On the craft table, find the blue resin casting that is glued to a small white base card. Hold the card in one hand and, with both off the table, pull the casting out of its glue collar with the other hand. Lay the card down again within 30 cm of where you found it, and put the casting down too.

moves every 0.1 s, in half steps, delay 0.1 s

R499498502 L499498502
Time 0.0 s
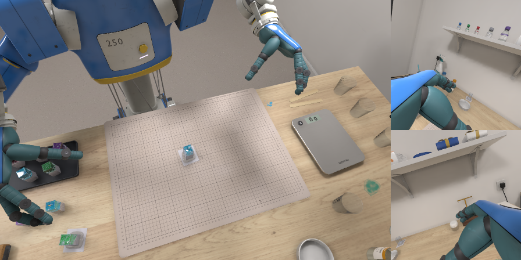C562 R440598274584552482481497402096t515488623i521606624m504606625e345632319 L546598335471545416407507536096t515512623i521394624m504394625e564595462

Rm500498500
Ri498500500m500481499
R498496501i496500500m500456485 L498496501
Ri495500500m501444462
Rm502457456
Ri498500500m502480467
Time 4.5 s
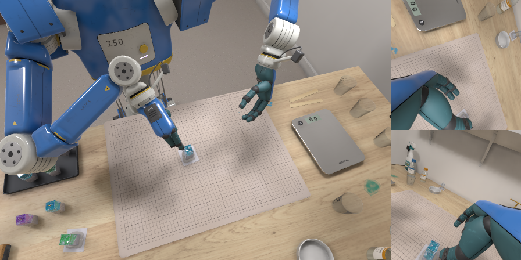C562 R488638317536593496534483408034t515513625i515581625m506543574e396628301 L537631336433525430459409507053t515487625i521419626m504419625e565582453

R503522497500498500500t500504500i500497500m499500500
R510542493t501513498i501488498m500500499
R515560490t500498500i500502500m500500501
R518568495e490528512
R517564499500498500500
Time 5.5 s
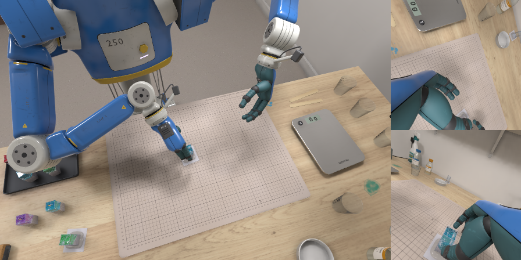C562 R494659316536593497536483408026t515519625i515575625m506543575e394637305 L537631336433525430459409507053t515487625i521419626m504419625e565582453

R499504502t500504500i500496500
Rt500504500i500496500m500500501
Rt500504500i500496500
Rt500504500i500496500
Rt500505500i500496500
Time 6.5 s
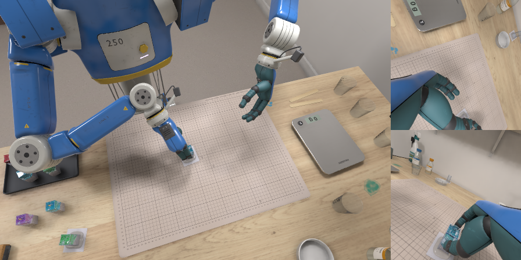C562 R495661316536593497536483408011t515528625i516565625m506543574e394638306 L537631336433525430459409507053t515487625i521419626m504419625e565582453

Rt504537483m500500497 Lt500495500i500505500m500505500
R498488501t504537483i507466483m500500497 L487500500503502505500t500488500i500512500m500512500e502496492
R498476501m500500497 L479504500505504510500t500496500i500502500m500501500e505498489
R498454499501498498500m500500497 L463510498507508519500t501485497i500509498m500504499e514532479
R498436499501496496500 L451518496512510524500t500496500i500504500m500504500e524576476
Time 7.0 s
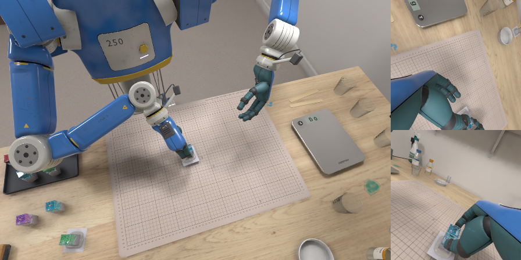C562 R494658317536593497536483408009t515530624i515564625m506544569e395637305 L535632336431523432463407505039t515480625i521426626m504425625e566582452

R498422499502488494500m500500497 L434528489514512531500m500505500e528608460
R497418497504482493500 L426538482514514531500m500504501
R495426494505478491500 L423546471512512529500t500491498i500507498m500503499
R493440496505478491500m500500497e470472487 L425550463510510522500t499500500i500501500m500502500
R493458496504482493500e472476490 L439544466508506515500t500501500i500499500
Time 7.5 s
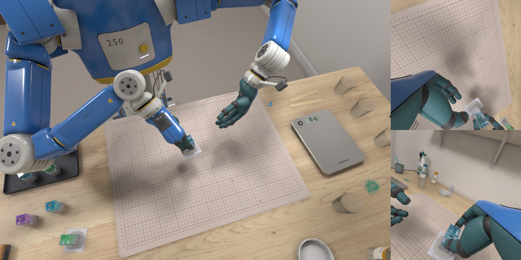C562 R495641316541591504546483413009t515530624i515564625m506544566e393630302 L519641332420512441487401498024t515472624i521434625m504431625e571604443

R494470498502488494500e483484495 L459530476504504507500
R498482501m500501498 L481514488
L492504498500500500500
hold
hold
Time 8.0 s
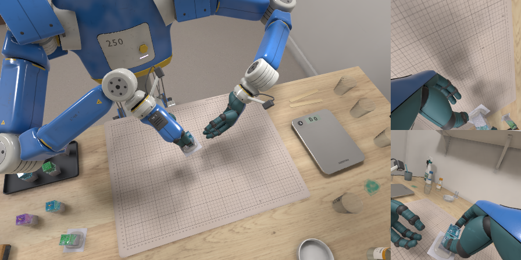C562 R494636316543590508552483416009t515530624i515564625m507545562e389627300 L511646327418509444492400495029t515475624i521431625m504431625e571616433

L498496501500500500500
L494496498t500498500i500501500m500501500
L488498492498502499500t501487497i500508498m500504499
L480500484494504498500t500496500i500503500m500501500
L470500475494506500500t501484495i500511497m500506498
L465500471494506500500t500502501i500499501m500501500
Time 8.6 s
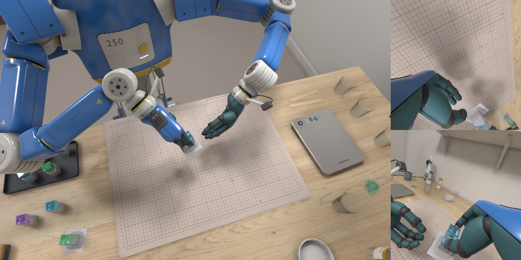C562 R494636316543590508552483416009t515530624i515564625m507545562e389627300 L510647326417508445492400496017t516467623i521436624m504434625e571617431

L466500475t501490497i500506498m500505499
L472500483t499507502i500496501m500498501
L478498489t500495499i500505499m500503500
L485498494t499504503i500499502m500503501
L490498497
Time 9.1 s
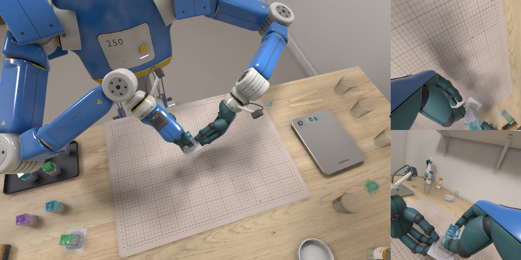C562 R494636316543590508552483416009t515530624i515564625m507545562e389627300 L503647320416507447492400499012t516464623i521439624m504436625e571622424

Lt499501502i500501502m500504501
Lt500496500i500504500m500505500
Lt500495500i500506500m500505500
Lt500495500i500507500m500506500
L498498499t500501500i500506500m500505500
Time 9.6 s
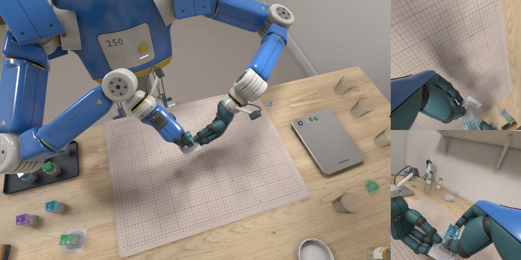C562 R494636316543590508552483416009t515530624i515564625m507545562e389627300 L502647320416507447492400499005t515463624i521443626m504443625e570623423

Lt500496498i500504498m500501499
Lt501491497i499504497m500501498
Lt501488497i499504498m500502499
Lt501488497i499505499m500503499
Lm500504499
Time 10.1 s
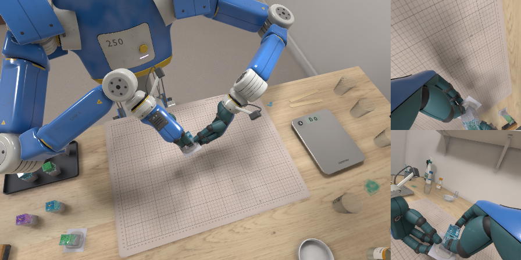C562 R494636316543590508552483416009t515530624i515564625m507545562e389627300 L502647320416507447492400499000t515461624i521447625m504446625e570623423

Lt502489496i500508497m500505498
Lt502488496i500509497
Lt502487495i500509496m500506497
Lt502485495i499509496
hold
Lt502483494i499510496m501506497
hold
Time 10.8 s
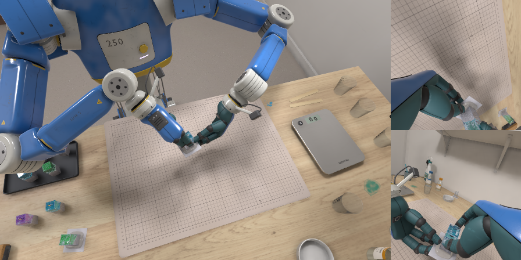C562 R494636316543590508552483416009t514530624i515564625m507545562e389627300 L502647320416507447492400499000t515459624i521447625m503447625e570623423

Lt502482492i499512495m501507496
L498498499
Lt503480492i498513494m500508496
R494492500
R490484497 Lt503479491i498514494m501509496
R487476494 Lt503477490i499515493
R483470493 Lt504476489
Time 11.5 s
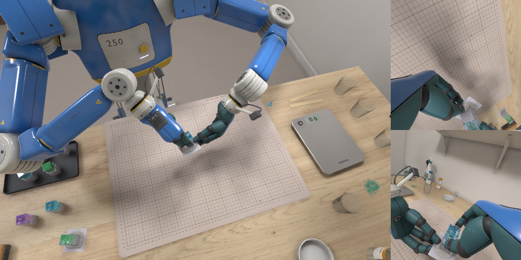C562 R494636315543590508552483416009t514530624i515564625m507545562e388627300 L502647319416506447493400500000t514459624i520448625m504447625e570623422

R481466492 Lt504473488
R480462490500500500500 Lt504470486i499511495m500505497
R483472493 Li498513494m500507496
R487478494 Lt504470485
R490486497 Lt505470485i499515492
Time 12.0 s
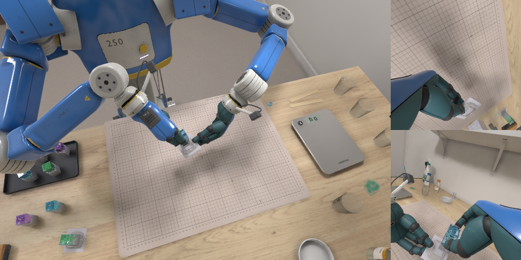C562 R490629314543590508552483416009t515530624i515564625m507545562e386623299 L502647320416507447492400499000t514460624i520450625m505449625e570623423

Lt506469485i502517492m500508496
R498496501 Lt506469484
Lt505467483m500510495
hold
R498502501 L498498501501500498500t505466481i497518490m501510494
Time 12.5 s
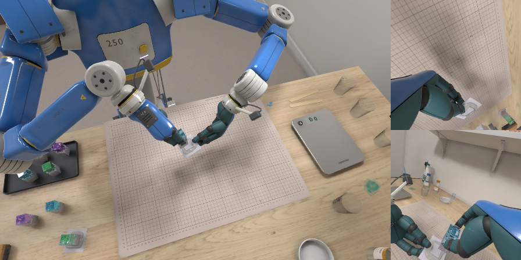C562 R490628313543590509552483416009t515530624i515564625m507545562e385622299 L502647320416507447492400499000t515459624i522450625m504448625e570623422

R494510498 L501502504504500493500
R489526495499500502500 L504506507508500486500t505464480i497519490m501511494
R484548491498500506500 L507512510514500479500
R480566490498500508500 L509518511520500475500t506463479i497520489m498512493
R479574487498500508500 L511520512523498471500
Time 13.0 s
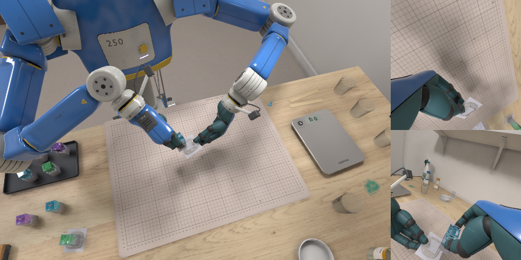C562 R488633312541591508552484416009t515530624i515564625m507545562e383625300 L503649321417516447484401494000t515459624i522450625m508448625e571620421

R479576487500500506500 L511522514522498469500
R482572491500500506500e468524516 L511520514522500469500m503510495
R487564494 L511520512521500473500
R493554496 L510520509517500476500
R494546498 L508524509514498479500
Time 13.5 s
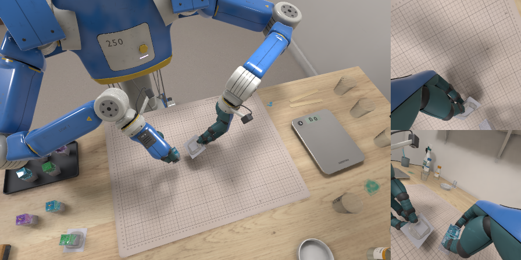C562 R484651309536593508553486416009t515530624i515564625m507545562e375632304 L507656324425545452461411477000t515459624i521449625m503449624e572615413

R498536501 L504528507511500484500
R498528501 L501528504507500490500
R499518502 L501524502
R498510501 L499516502
hold
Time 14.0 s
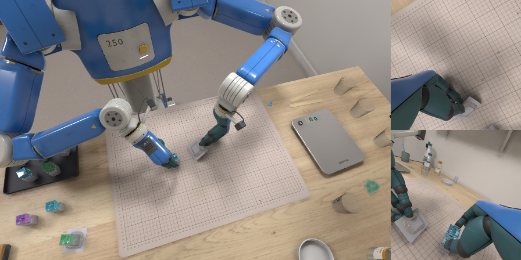C562 R483661309536593508553486416009t515530624i515564625m507545562e373636307 L508664325431558456451418469000t515459624i521449625m503448624e571616409

hold
R498498501499500502500
hold
R500498500
Rt505532486i506470487 Lt504468483i498518491m502510495
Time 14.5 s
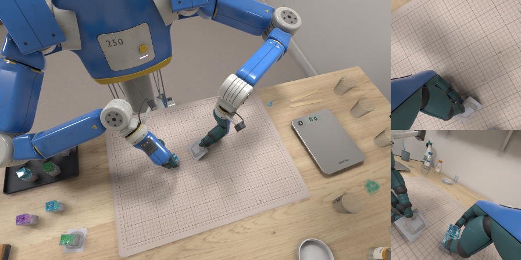C562 R483661309535593507553487416009t515530624i515564625m507545562e373637307 L508665325431557456451418470000t515459624i521449625m503448624e571617409

Rt501514496i502487496 Lt501486495i499508497m501504498
Rt500499500i500501500 Lt500501500i500499500m500499500
Rt500497500i500503500 Lt500503500i500497500m499497500
Rt500496500i500504500 Lt500504500i500496500m499495500
Rt500492500i500507500m500499504 Lt500509500i500491500m499491500
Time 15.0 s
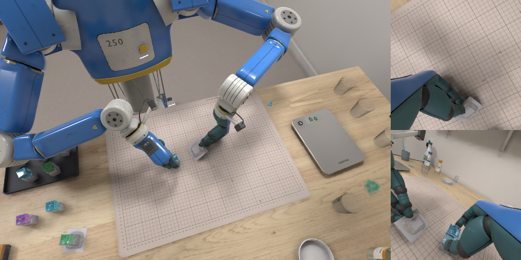C562 R484661309535593508553487416013t515528624i515567625m507545562e373637307 L508665325431557456451418470000t515461625i521447625m504447625e571617409

Ri500507500m500499506 Lt500508500i500491500m500493500
Rt500496500i500502500 Lt500505500i500494500
Rt500496500i500502500m500500506 Lt500503500i500497501m501497501
R498494501t500495500i500504500m500500506 L501496502t500501500i500499500
R494488500m500500505 L507494506i500499500
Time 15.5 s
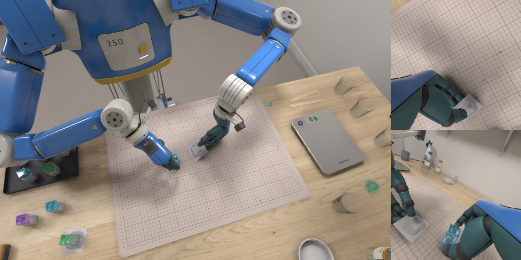C562 R484661309535593508553487416022t515521624i515573625m507544569e373637307 L508665325431558456451418470016t515469624i521438625m503438625e571617409

R490476499 L513490512
R485464500 L520486516
R480446498m500500501 L529474521
R474432497e482456484 L536462525
R473426494e480448482 L540448528
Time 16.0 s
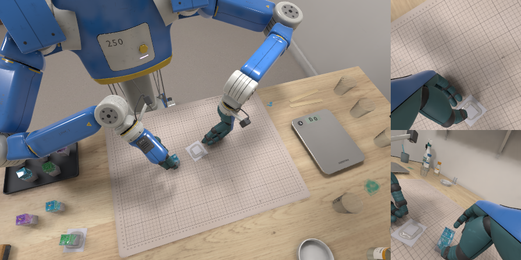C562 R481655309535593508553487416029t514517624i515577625m507543574e371633306 L513663328431558456451418469018t515470624i521437625m504437626e572614414

R472430496 L538442528
R478446498 L529448521
R484462499 L519462514
R492478500 L508480507
R496490499
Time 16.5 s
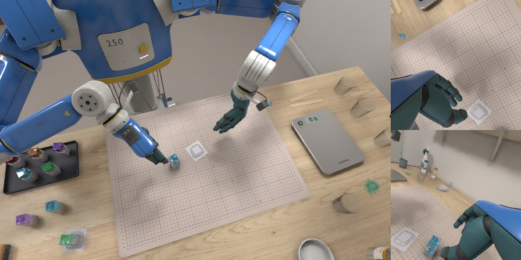C562 R476641308535593507553487416029t514516624i515577625m506543574e367624303 L521651333431558456451418470018t515470624i521437625m504437626e574604423

hold
hold
L498496501
hold
hold
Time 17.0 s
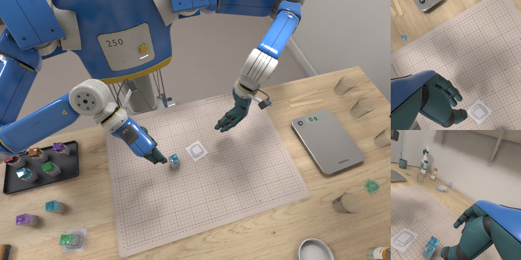C562 R475640307535593507553487416029t514516624i515577625m506543574e367623303 L521650333431558456451418470018t515470624i521437625m504437626e574604423

L499496502
hold
hold
hold
hold
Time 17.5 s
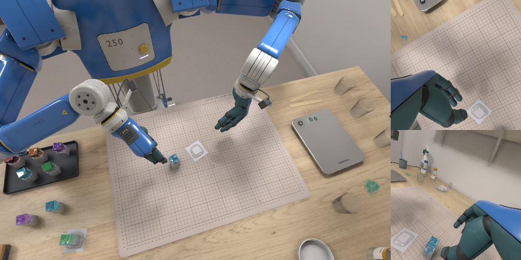C562 R475640307535593508553487416029t514516624i515577625m506543574e367623303 L521650333431558456451418470018t515470624i521437625m504437626e574603423

done
